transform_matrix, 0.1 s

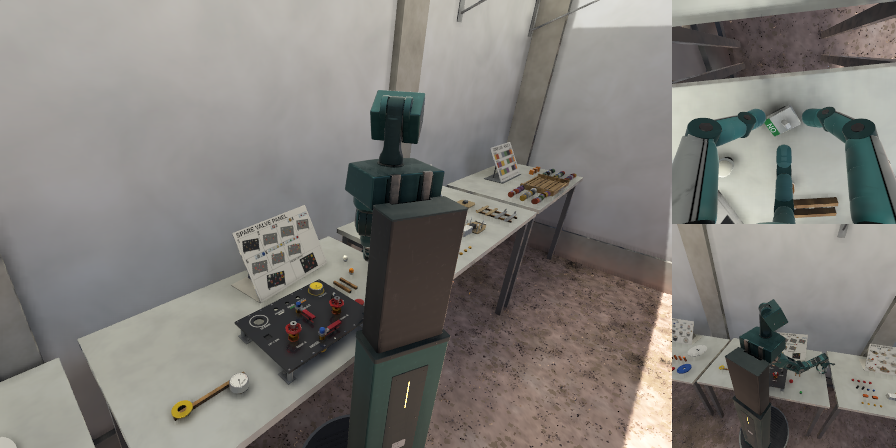R 571 -304 44, -1 0 -100, -97 23 1, 47, tips 0 -32 152, 27 16 153, -27 16 153. Base. Camera -727 491 899, 83 -38 -42, -40 -92 4
matrix: -0.234 -0.972 -0.006 0.571 -0.972 0.234 0.001 -0.304 0.001 0.006 -1.000 0.044; gripper: 0.047; thumb: 0.000 -0.032 0.152; index: 0.027 0.016 0.153; middle: -0.027 0.016 0.153
base: 0.000 0.000 0.000

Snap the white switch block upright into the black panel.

matrix: -0.240 -0.971 0.003 0.572 -0.971 0.240 0.003 -0.304 -0.003 -0.002 -1.000 0.029; gripper: 0.041; thumb: 0.000 -0.028 0.152; index: 0.023 0.014 0.153; middle: -0.023 0.014 0.153
base: 0.000 0.000 -0.001
